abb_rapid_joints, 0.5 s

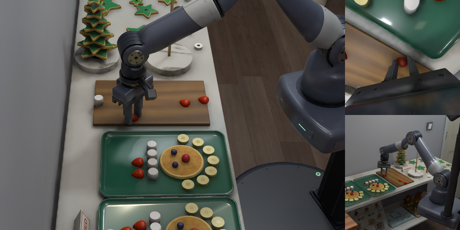R joints 6 56 61 0 63 -127, 625 -63 26, -1 0 -100, 86 50 0, 28. Torso joints 505. Base. Camera 987 1022 1081, -30 -68 -68, -93 36 5
MoveAbsJ [6.4,55.8,61.4,0.2,63.2,-126.7], vmax, fine, tool0;
g_MoveTo 27.6;
Set_torso [505.3];
Set_base [0.0,0.0,0.0];

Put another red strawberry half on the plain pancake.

MoveAbsJ [6.3,53.8,60.5,0.1,66.1,-125.1], vmax, fine, tool0;
g_MoveTo 26.4;
